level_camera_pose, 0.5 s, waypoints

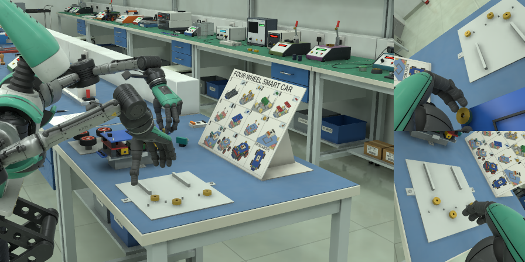R -121 445 1231, 0 100 0, 34 0 94, 96, tips 15 -21 118, 21 114 119, 4 115 121, -12 116 117, -27 111 98. L -107 469 1723, -1 100 1, -62 -1 78, 28, tips 14 -26 124, 24 -68 125, 6 -69 125, -10 -41 59, -22 -41 53. Base. Camera 583, 0 27 96, 100 1 0
R470611558500600500534500594096t500500500i500500500m500500500r500500500l500500500 L473617681499600501438499578028t500500500i500500500m500500500r500500500l500500500 B500500500

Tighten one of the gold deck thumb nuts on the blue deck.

Rt500501500i499500500l500502498 L473617680499600500402499479029t500501500m501500500r500500505l500501505
